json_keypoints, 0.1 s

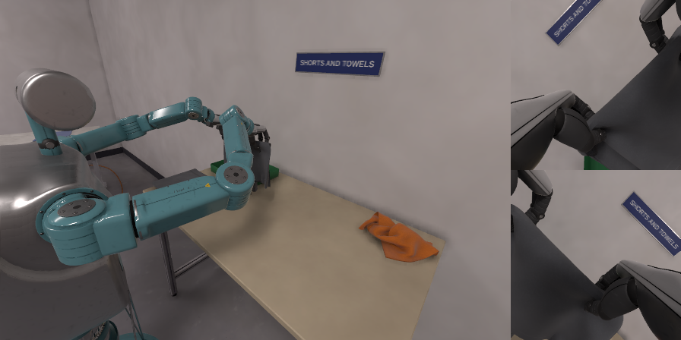R 709 -99 1122, 34 1 -94, 94 5 34, 3, tips 15 38 125, 21 56 126, 3 57 126. L 711 89 1120, 34 -1 -94, -94 5 -34, 3, tips 16 -41 122, 18 -59 125, 4 -58 124. Base. Camera 52 -694 1438, 66 62 -42, 69 -72 2
{"right": {"points": [667.9, -100.6, 1234.3, 698.0, -99.5, 1117.5, 720.0, -98.4, 1125.5], "thumb": [15.3, 37.8, 124.6], "index": [21.2, 55.6, 126.3], "middle": [2.9, 56.8, 125.7]}, "left": {"points": [670.0, 90.4, 1232.9, 700.0, 89.7, 1116.2, 721.7, 88.6, 1124.0], "thumb": [15.8, -40.9, 122.4], "index": [18.4, -59.4, 125.2], "middle": [4.2, -58.5, 124.2]}, "base": [0.0, 0.0, 0.000]}

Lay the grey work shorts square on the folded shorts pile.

{"right": {"points": [667.3, -100.7, 1234.9, 699.1, -99.6, 1118.8, 717.9, -98.6, 1125.6], "thumb": [18.5, 69.9, 109.4], "index": [19.3, 32.9, 115.3], "middle": [4.3, 45.2, 119.9]}, "left": {"points": [669.3, 91.0, 1233.5, 700.8, 90.2, 1117.3, 719.6, 89.3, 1124.1], "thumb": [19.0, -64.1, 111.5], "index": [19.9, -40.3, 117.3], "middle": [4.4, -51.0, 120.7]}, "base": [-0.9, 62.9, -0.005]}
